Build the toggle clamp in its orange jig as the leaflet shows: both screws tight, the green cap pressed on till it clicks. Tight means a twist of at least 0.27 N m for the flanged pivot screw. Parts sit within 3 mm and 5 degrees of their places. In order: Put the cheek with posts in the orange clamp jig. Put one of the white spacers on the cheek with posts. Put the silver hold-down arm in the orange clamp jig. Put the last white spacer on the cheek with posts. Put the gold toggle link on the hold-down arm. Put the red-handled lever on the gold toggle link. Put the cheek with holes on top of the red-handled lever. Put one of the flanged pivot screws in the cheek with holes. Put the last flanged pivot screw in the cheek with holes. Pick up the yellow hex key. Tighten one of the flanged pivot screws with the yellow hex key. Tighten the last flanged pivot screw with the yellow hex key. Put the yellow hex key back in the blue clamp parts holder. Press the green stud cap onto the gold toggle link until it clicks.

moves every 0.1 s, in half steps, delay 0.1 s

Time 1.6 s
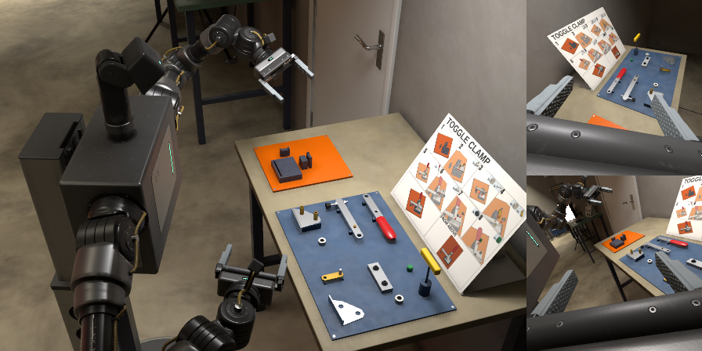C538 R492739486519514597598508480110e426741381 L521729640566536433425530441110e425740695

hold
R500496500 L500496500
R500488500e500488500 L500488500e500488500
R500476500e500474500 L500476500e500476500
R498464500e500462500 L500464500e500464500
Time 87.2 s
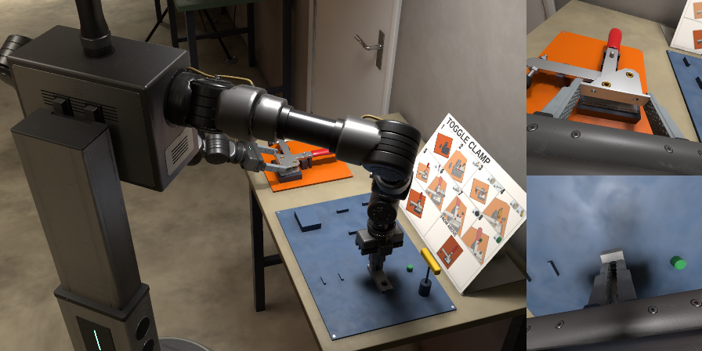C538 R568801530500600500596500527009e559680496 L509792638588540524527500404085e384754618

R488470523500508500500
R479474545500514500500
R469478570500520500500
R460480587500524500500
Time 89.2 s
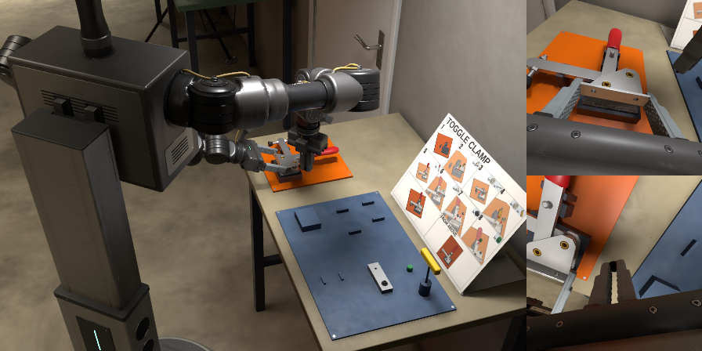C538 R526785621500600500582500442009e552690573 L509792638588540524527500404085e384754618

R472506562500518500500
R479510541500512500500
R491508519502506500500
hold
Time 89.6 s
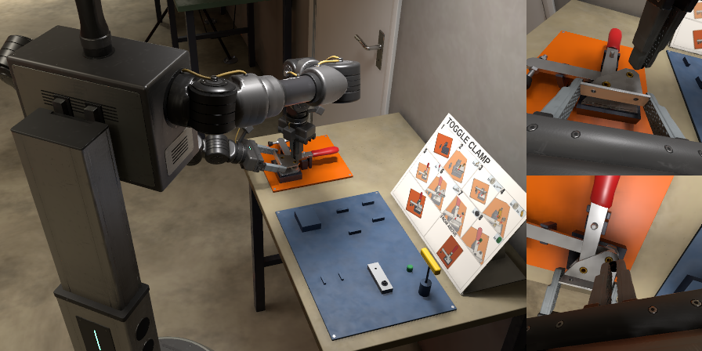C538 R520787635500600499573499431009e543692586 L509792638588540524526500404085e384754618

hold
hold
R498504502498500500500
R498508502
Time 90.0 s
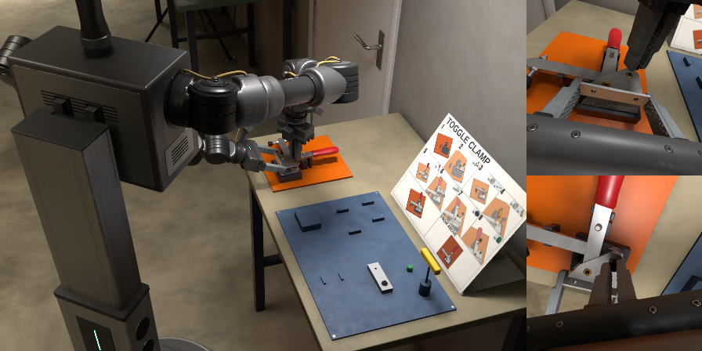C538 R519787635500600500572500431009e543692586 L509792638588541524527500404085e384754618

R498508500
R500508500
R500508500
R498506500
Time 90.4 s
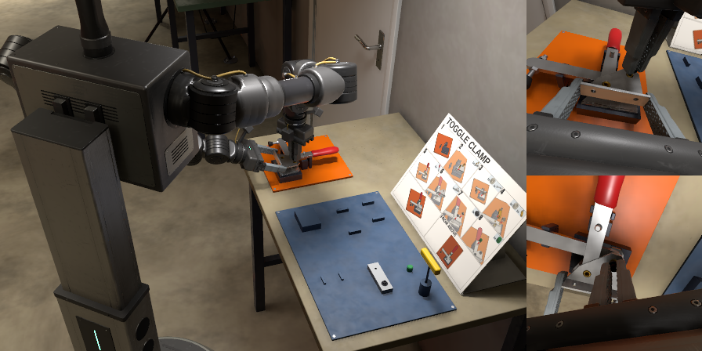C538 R519789635500600499572499431009e542693587 L509792638588541524526500404085e384754618

R500504500
R500502502500508500500
R500500500500540500500
R500500500500574500500
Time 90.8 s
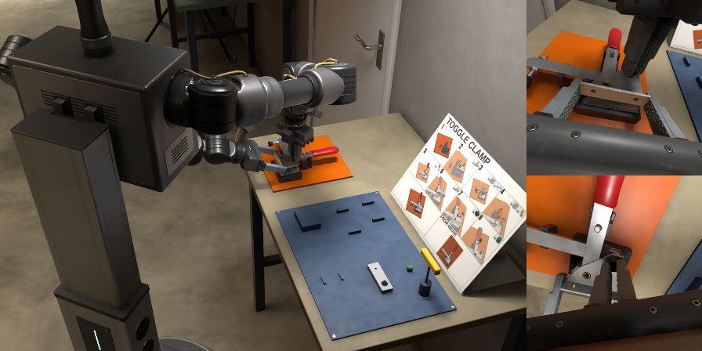C538 R519790635500600499571500429009e542694587 L509792638588541524526500404085e384754618

R500500500500590500500
R500500500500594500500e500504498
R500500500500594500500
R500500500500590498500e498502502
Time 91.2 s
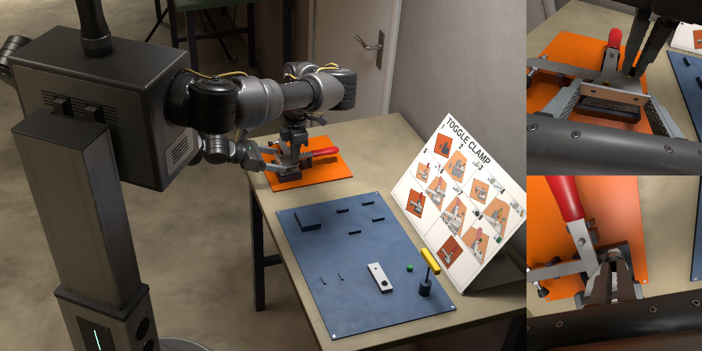C538 R519790636500600500518500402009e542697585 L509792638588541524527500404085e384754618

R500500500500556500500
R500500500500522500500
hold
hold
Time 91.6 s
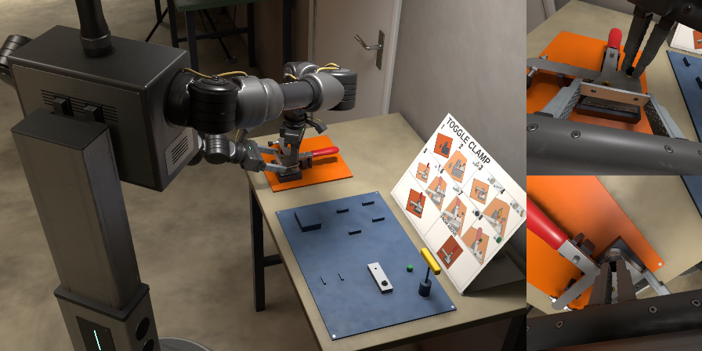C538 R519790636500600500476500403009e542697585 L509792638588541524526500404085e384754618

R500500500500498500514
R500500500500500500508
hold
hold
R500496500
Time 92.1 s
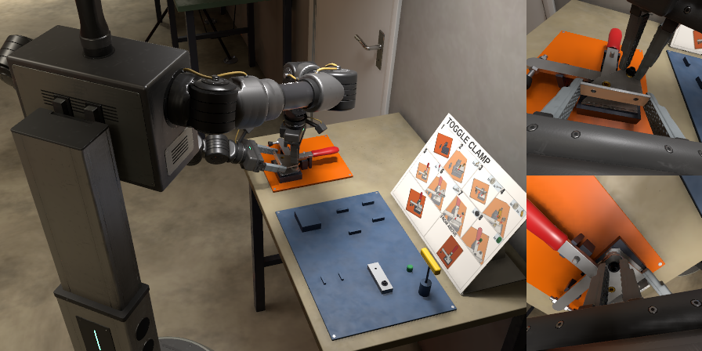C538 R519790636500600500475499403023e542697585 L509792638588541524526500404085e384754618

R500484496500498500500e506482500
R503472488e514468495
R512468467500496500500e528464478
R526472442500494500500e541464455
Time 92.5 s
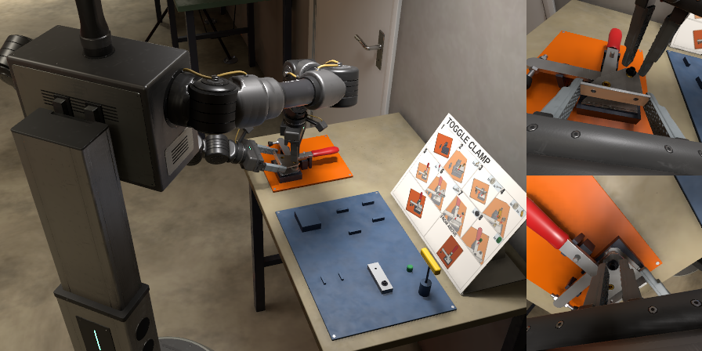C538 R519787634500600500476500403017e543694585 L509792638588540524526500404085e384754618

R536478418500492500500e551466433
R541484403500490500500e554474416
R544490395498490500500e551482405
R546492395498490502504
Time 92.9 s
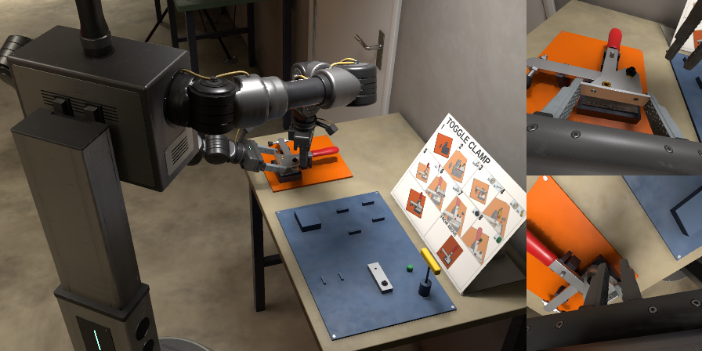C538 R526782619500600500482500402017e553687572 L509792638588540524527500404085e384754618

R546496395500490502500
R546498395500490500500
R544500395498490500500
R544502395498490500500
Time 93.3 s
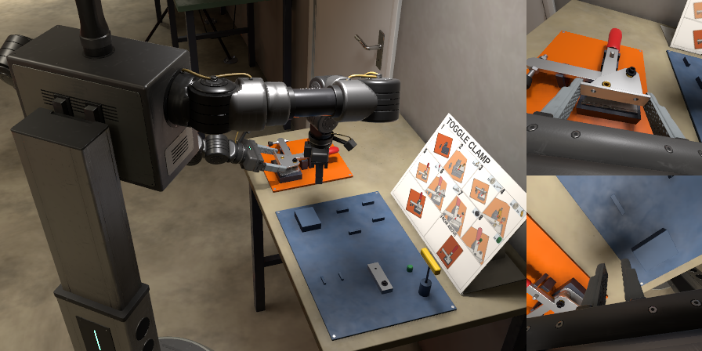C538 R536781597500600500489500401021e562685549 L509792638588541524527500404085e384754618

R546504395500490500500
R546504395500490500500
R544506395500490500500
R543506397500490500500
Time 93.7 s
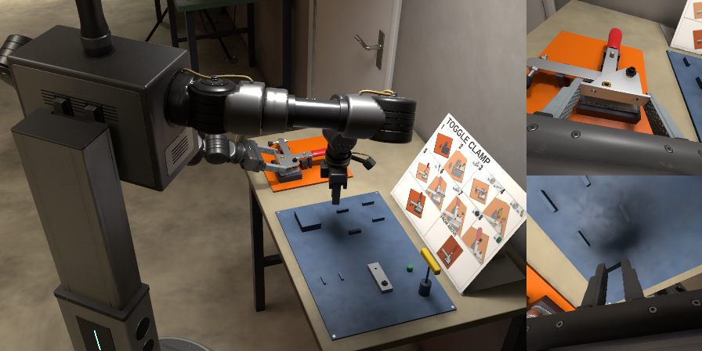C538 R546782574500600500496500400021e565682525 L509792638588541524527500404085e384754618

R546508395500490500500
R546510393500490500500
R544512395500490500500
R546512395500490500500
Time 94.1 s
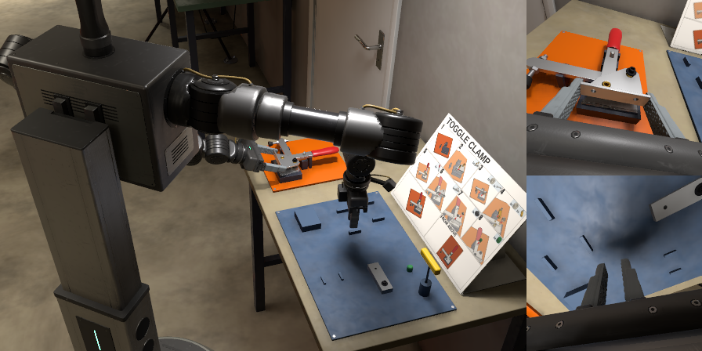C538 R555783552500600500504500400021e562679503 L509792638588541524527500404085e384754618

R545514399500490500500
R543518399500490500500e472484438
R539522405500492498500e473488450
R534524420500492498500e482494465 Le498502500
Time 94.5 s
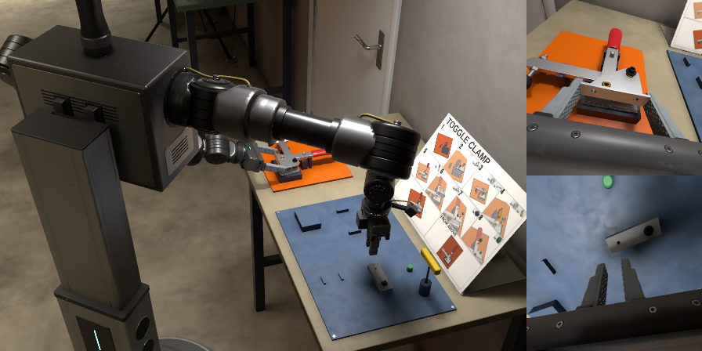C538 R565787530499600500511500401021e556674487 L509792638588541524527500404085e384754618

R524524444
R514524467500496500500
R505516484
hold
